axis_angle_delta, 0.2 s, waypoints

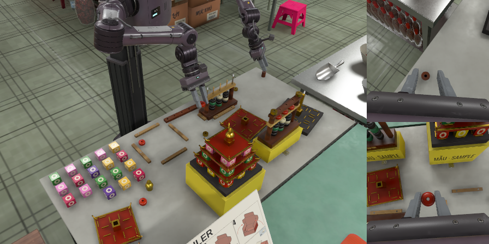R 496 -254 1006, 47 -18 -86, -35 -94 0, 27. L 576 318 885, 49 9 -87, 17 -99 0, 38. Base. Camera 933 -1152 1812, -37 64 -67, 86 50 0

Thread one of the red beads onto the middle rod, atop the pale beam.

right position: -0.4 5.2 0.4; rotation: 0.80 0.37 -0.48 0.5; gripper: 0.0
left position: 0.0 0.5 -0.2; rotation: -0.85 -0.40 -0.35 0.1
base: 0.0 0.0 0.0
